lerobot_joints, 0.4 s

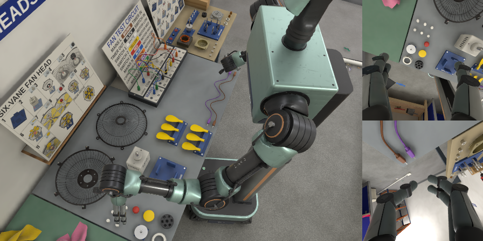R joints -49 29 104 -17 -84 71, 58 -533 907, -25 -69 -67, 74 -59 32, 20, tips 0 -19 145, 12 18 147, -12 17 146. L joints 25 17 88 16 -114 89, 529 341 1080, 0 0 -100, 0 -100 0, 126, tips 0 75 145, 12 -74 147, -12 -74 147. Torso joints 931. Base. Camera 356 581 2070, -1 -51 -86, -100 -5 5
{"right_j1.pos": -49.0, "right_j2.pos": 29.3, "right_j3.pos": 104.3, "right_j4.pos": -17.3, "right_j5.pos": -83.5, "right_j6.pos": 70.5, "right_grip.pos": 16, "right_thumb_x.pos": 0.0, "right_thumb_y.pos": -19.1, "right_thumb_z.pos": 145.2, "right_index_x.pos": 11.5, "right_index_y.pos": 17.9, "right_index_z.pos": 146.5, "right_middle_x.pos": -11.5, "right_middle_y.pos": 17.5, "right_middle_z.pos": 146.2, "left_j1.pos": 25.3, "left_j2.pos": 16.6, "left_j3.pos": 88.2, "left_j4.pos": 16.4, "left_j5.pos": -113.6, "left_j6.pos": 89.4, "left_grip.pos": 100, "left_thumb_x.pos": 0.0, "left_thumb_y.pos": 75.1, "left_thumb_z.pos": 145.4, "left_index_x.pos": 11.5, "left_index_y.pos": -74.1, "left_index_z.pos": 146.5, "left_middle_x.pos": -11.5, "left_middle_y.pos": -74.1, "left_middle_z.pos": 146.5, "t1.pos": 930.5, "forward.pos": 0.0, "left.pos": 0.0, "turn_left.pos": 0.0}

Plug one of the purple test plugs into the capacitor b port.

{"right_j1.pos": -46.7, "right_j2.pos": 26.1, "right_j3.pos": 99.0, "right_j4.pos": -21.3, "right_j5.pos": -80.8, "right_j6.pos": 68.3, "right_grip.pos": 15, "right_thumb_x.pos": 0.0, "right_thumb_y.pos": -19.1, "right_thumb_z.pos": 145.2, "right_index_x.pos": 11.5, "right_index_y.pos": 18.0, "right_index_z.pos": 147.2, "right_middle_x.pos": -11.5, "right_middle_y.pos": 17.0, "right_middle_z.pos": 146.1, "left_j1.pos": 25.2, "left_j2.pos": 16.6, "left_j3.pos": 88.2, "left_j4.pos": 16.4, "left_j5.pos": -113.6, "left_j6.pos": 89.4, "left_grip.pos": 100, "left_thumb_x.pos": 0.0, "left_thumb_y.pos": 75.2, "left_thumb_z.pos": 145.4, "left_index_x.pos": 11.5, "left_index_y.pos": -74.1, "left_index_z.pos": 146.5, "left_middle_x.pos": -11.5, "left_middle_y.pos": -74.1, "left_middle_z.pos": 146.5, "t1.pos": 930.5, "forward.pos": 0.0, "left.pos": 0.0, "turn_left.pos": 0.0}
